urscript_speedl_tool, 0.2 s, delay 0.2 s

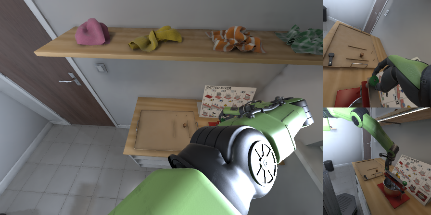R 450 679 410, -1 100 -1, -80 0 60, 4, tips 5 34 124, 27 62 126, 6 45 69, -10 41 61. Base. Head -41 53. Camera 875, 0 80 61, 100 0 0

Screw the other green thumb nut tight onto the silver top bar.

speedl(in_tool([-0.004, 0.001, 0.004, 0.00, 0.01, -0.01]), a=5)
rq_move(255)
set_thumb([0.007, 0.001, -0.005])
set_index([-0.007, -0.002, 0.000])
set_middle([0.000, 0.000, 0.000])
set_ring([0.000, 0.000, 0.000])
set_base([0.000, 0.000, 0.00])
set_head([0.00, 0.00])
